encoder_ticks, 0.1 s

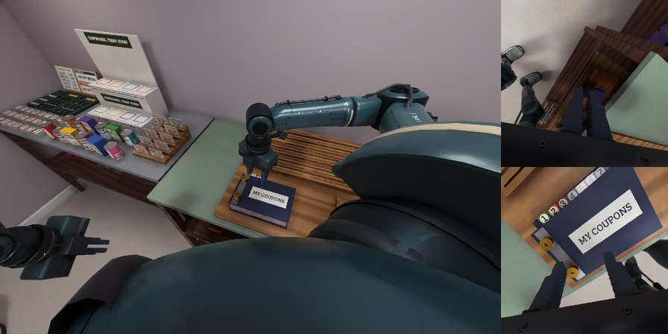R joints 68 66 -81 123 76 -85 136, 365 -264 171, 0 0 -100, -98 -19 0, 50. L joints 101 52 -125 117 80 -47 -60, 421 186 153, 17 -23 -96, 79 -55 27, 7. Torso joints 484. Base. Head -35 49. Camera 93 -45 609, 54 -38 -75, -58 -81 0
2824,2797,1123,3448,2918,1077,3599,50,3202,2644,622,3379,2964,1508,1365,7,484,0,0,2048,1645,2603

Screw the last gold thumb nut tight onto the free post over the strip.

done
